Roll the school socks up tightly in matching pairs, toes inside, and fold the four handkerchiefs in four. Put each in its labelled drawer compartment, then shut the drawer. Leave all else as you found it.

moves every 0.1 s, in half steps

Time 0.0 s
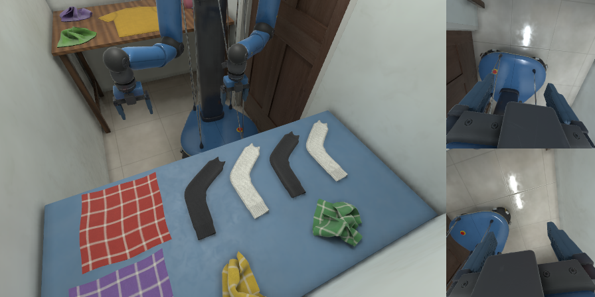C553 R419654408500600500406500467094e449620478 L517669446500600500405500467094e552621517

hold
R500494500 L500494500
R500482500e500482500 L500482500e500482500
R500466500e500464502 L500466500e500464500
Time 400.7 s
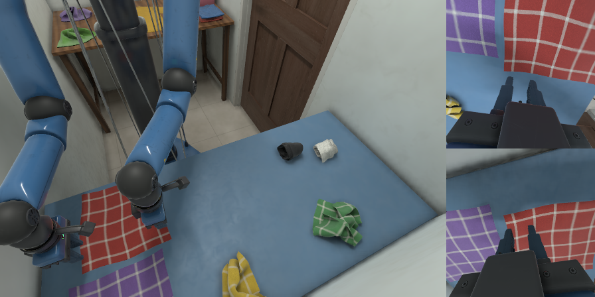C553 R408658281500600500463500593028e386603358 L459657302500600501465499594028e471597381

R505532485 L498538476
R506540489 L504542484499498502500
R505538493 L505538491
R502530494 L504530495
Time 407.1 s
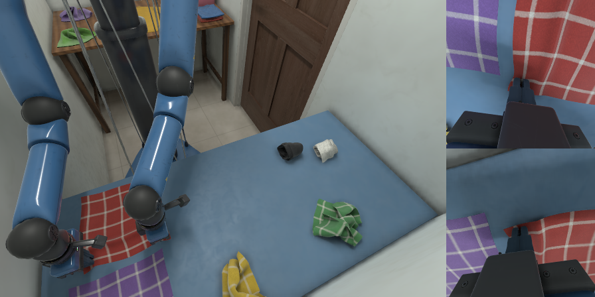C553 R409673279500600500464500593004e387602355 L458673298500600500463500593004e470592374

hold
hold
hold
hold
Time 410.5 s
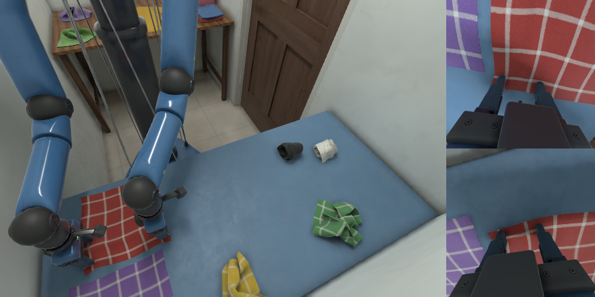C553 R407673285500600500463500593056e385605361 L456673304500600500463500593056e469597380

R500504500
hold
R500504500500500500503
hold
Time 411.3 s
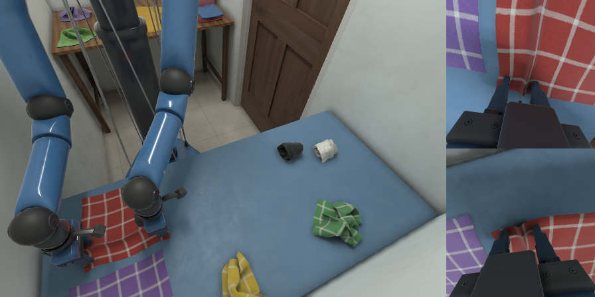C553 R407673285500600500463500593040e385605361 L456673303500600500463500593040e470597380

R500504500500500500500
R500504500500500500503
R500506500500500500494 L499506502500500500493
R500506500500500500490
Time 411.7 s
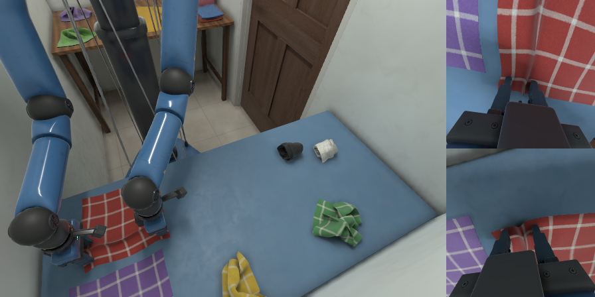C553 R407673285500600500463500593042e385605361 L456673304500600500463500593033e470597380

R500506500500500500490
R500506500502500501490
hold
hold
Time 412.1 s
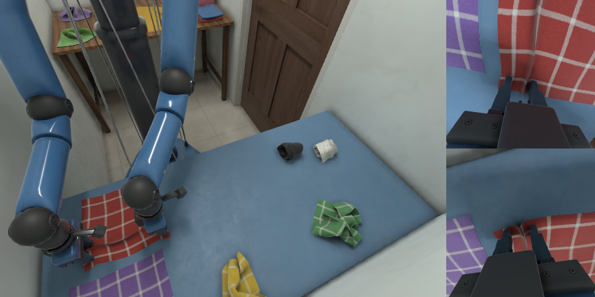C553 R407673285500600500463500593035e385605361 L456673304500600500463500593033e470597380

R499506502500500500490 L502506501502500501503
R499506502500500500503
R499506502502500501503 L500506500500500500493
hold
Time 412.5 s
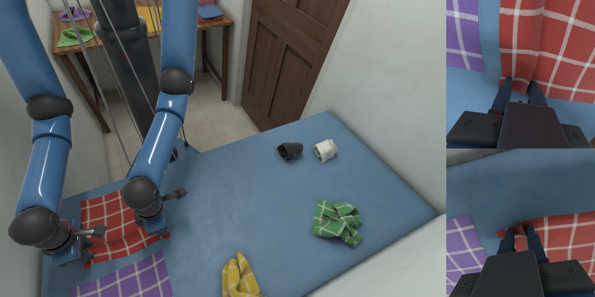C553 R407673285500600500463500593025e385605361 L456673303500600500463500593033e470597380

hold
L501506503501500498490
hold
hold
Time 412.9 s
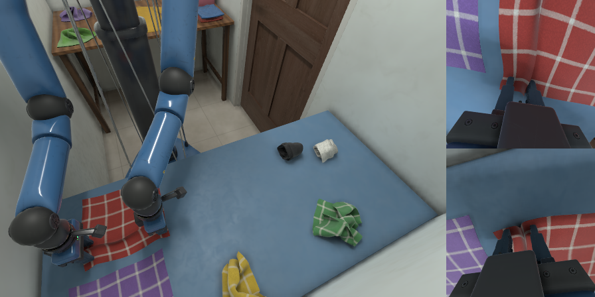C553 R407673285500600500463500593035e385605361 L456673303501600500463501593026e469597380

hold
R500508500500500500490
R500506500500500500490
R499506502500500500503 L500508500502500501503
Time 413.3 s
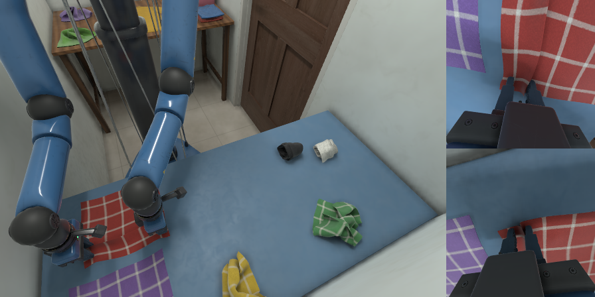C553 R407673285500600500463500593019e385605361 L456673303501600500463500593026e469597380

L500506500502500501493
hold
L501506503500500500500
R500506500503500499490 L501506503500500500504
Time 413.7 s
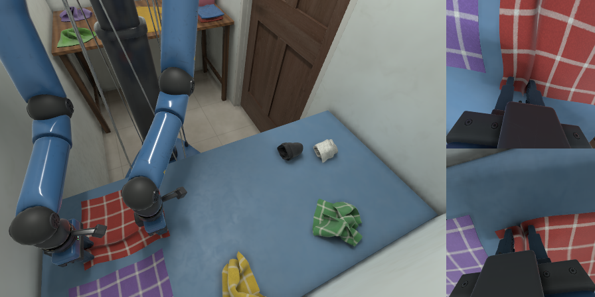C553 R407673285500600500463500593028e385605361 L456673303500600500463500593026e469597380

R500506500503500499490
R499506502500500500490
hold
R500506500502500501490
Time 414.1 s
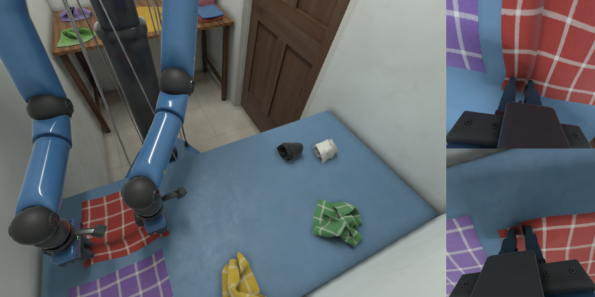C553 R407673285500600500463500593019e385605362 L456673304500600500463500593020e470597380

hold
hold
R500506500500500500493 L500506500500500500492
hold
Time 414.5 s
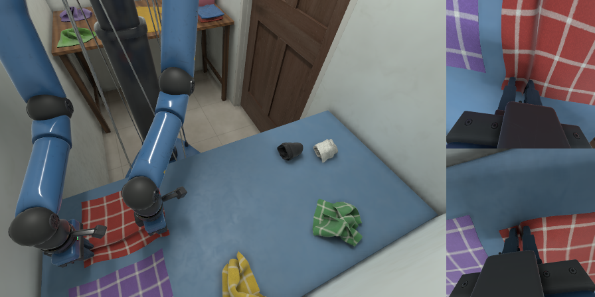C553 R407673285500600500463500593012e385605361 L456673303500600500463500593020e470597380

L499508502500500500491
L500506500502500501504
hold
L502506501500500500503
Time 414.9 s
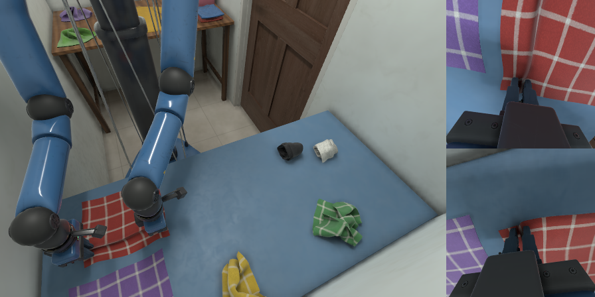C553 R407673285500600500463500593012e385605361 L456673303500600500463500593011e469596380

R499506502500500500494 L501506503500500500494
R497506501500500500494 L499506502500500500493
R498506499502500501494 L500506500500500500493
L500506500501500498493
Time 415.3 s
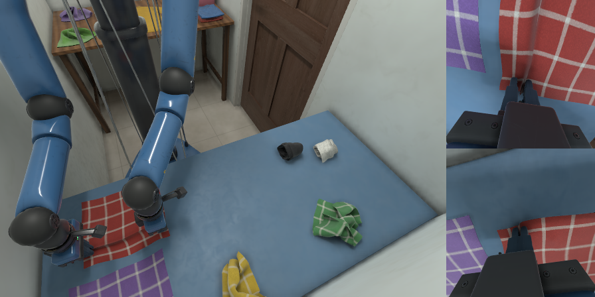C553 R407673285500600500463500593003e385605361 L456673304500600500463500593007e470597380

R500506500
L502506501502500501495
hold
L500504500500500500500
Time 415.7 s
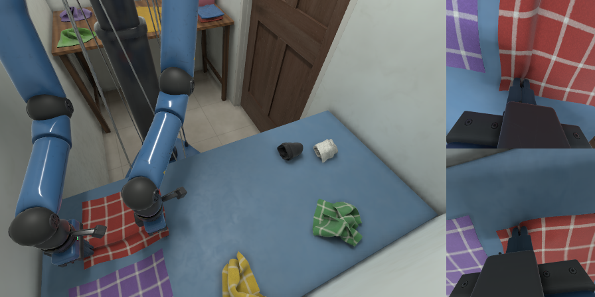C553 R407673285500600500463500593003e385605361 L456673304500600500463500593005e469597380

R500508500 L500506500
R500506500
hold
R500506500501500498495
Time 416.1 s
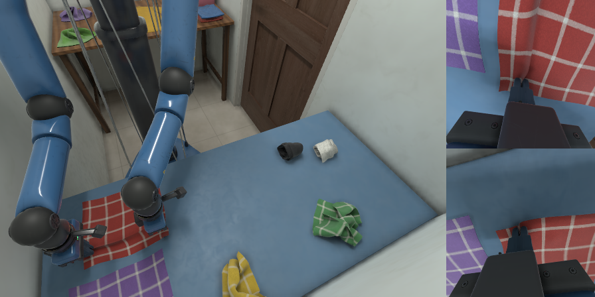C553 R407673285500600500463500593003e385605361 L456673304500600500463500593002e469597380

hold
R500506500500500500500
hold
hold
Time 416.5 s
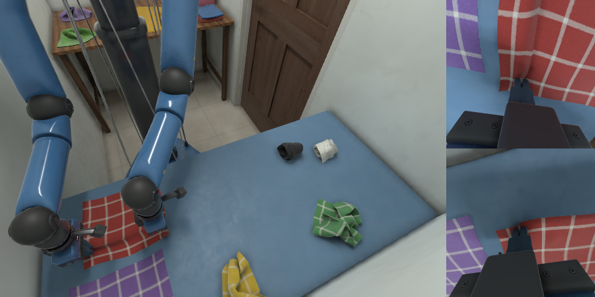C553 R407673285500600500463500593002e385605361 L456673304500600500463500593002e469597380

hold
R500508500
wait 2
R499498502498500499500 L501496503498500499500
R499486504496500499500 L500484506496500499500
R498468506493500495500 L497468509492498497500
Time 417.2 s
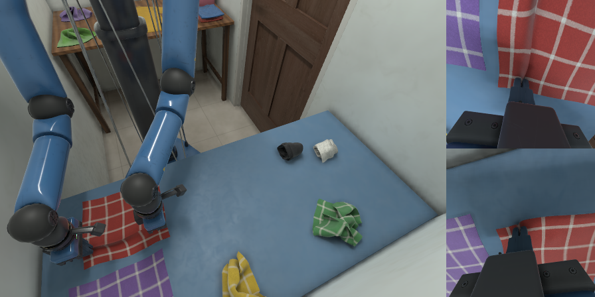C553 R407671285501600498463502593002e385606363 L456670304501600498463503593002e470598383

R497454508491498495500 L495456513491498497500
R496448511489498496500 L493448519489500494500
R495444513487498495500 L493444519488500493500
R497444514485498495500 L495444519486498493500
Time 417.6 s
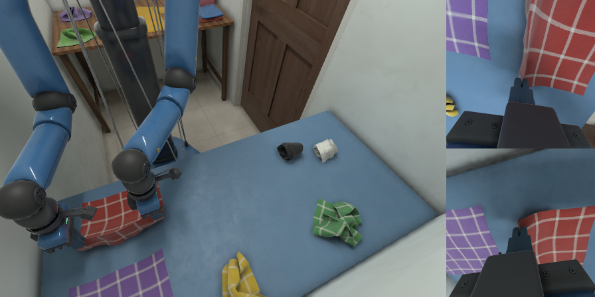C553 R406658288505599488462513592002e382608371 L455658308505599488462513592002e470603392

R499446515485498495500 L495444519486498493500
R500446517486498493500 L497446520486498493500
R500444519484498492500 L498446523485498495500
R500444519484498492500 L496444524485498495500
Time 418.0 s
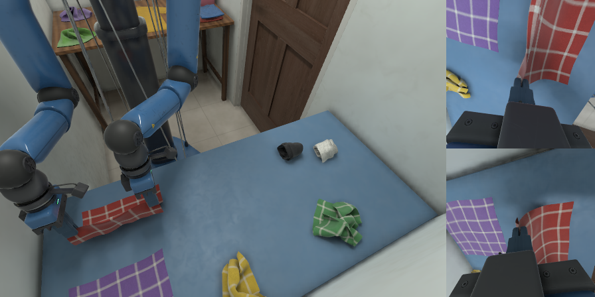C553 R406646292511597476462526589002e380610379 L454646313510597476461526589002e470606401

R497444520486498493500 L496444522486498493500
R493444519487498495500 L495444519486498493500
R492446516487500495500 L493446519486498493500
R492450516488500493500 L491448518488500493500
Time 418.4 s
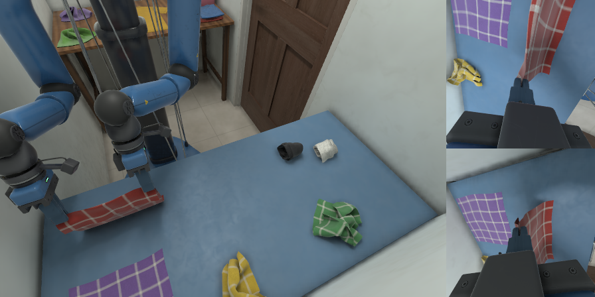C553 R405634296515593466463537585002e378610386 L453633317515593466462537585002e470608407

R494454517489500494500 L493454514489500494500
R495464513491500497500 L494464511491500495500
R495476507492500497500 L495476507492500497500
R497488503 L499488504
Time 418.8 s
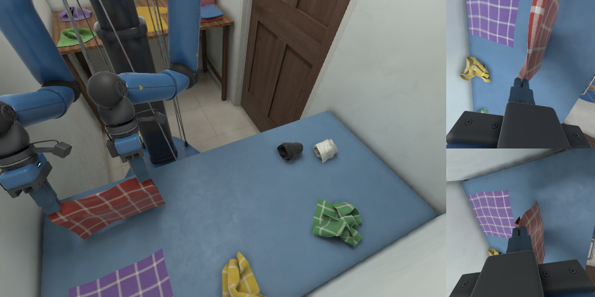C553 R403626299518590460464544582002e376611391 L451626320517590460463544582002e470608409

hold
hold
hold
hold
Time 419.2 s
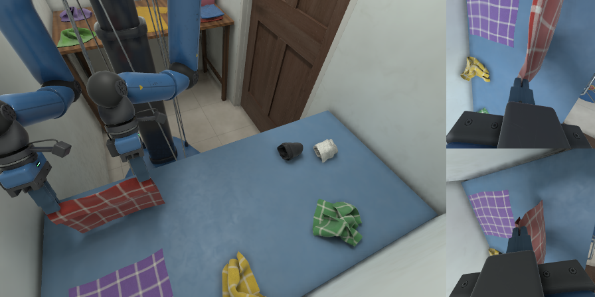C553 R404626299518590460464544582002e376611391 L451626320517590460463544582002e470608409

hold
hold
hold
hold
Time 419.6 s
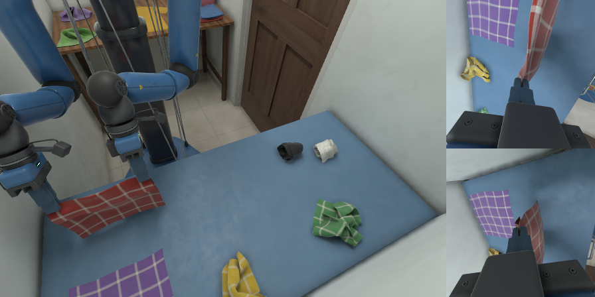C553 R404626299518590460464544582002e376611391 L451626320517590460463544582002e470608409

hold
hold
hold
hold
hold
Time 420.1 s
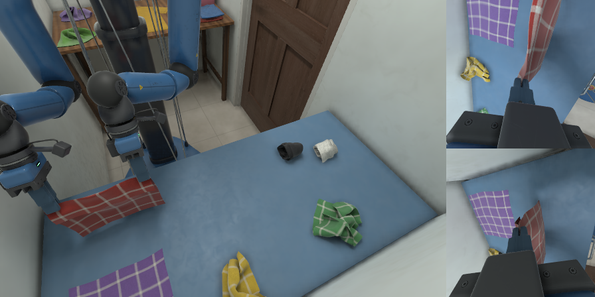C553 R404626299518590460464544582002e376611391 L451626320517590460463544582002e470608409

hold
hold
hold
R506500489 L504500489
R510502478 L507504479501500498500
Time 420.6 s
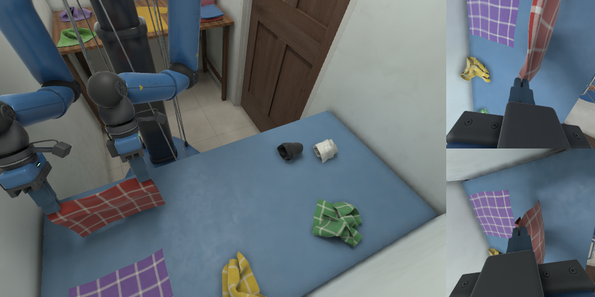C553 R404626298518590460464544582002e377611390 L452626319517590460463544582002e470608408

R509508480 L509510480
R506518489 L505518487498500499500
R498526506498500499500 L495526507
R489532524 L489532526
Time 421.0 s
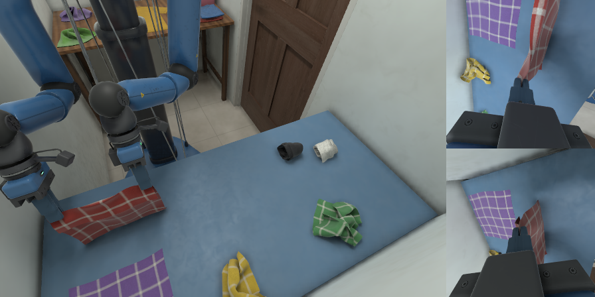C553 R405630295518590460464544582002e377611389 L452630316518590460463544582002e470608408

R483530536 L485530535
R482526538 L484528539
R485528537 L482530538
R485532535502500501500 L483532534502500501500
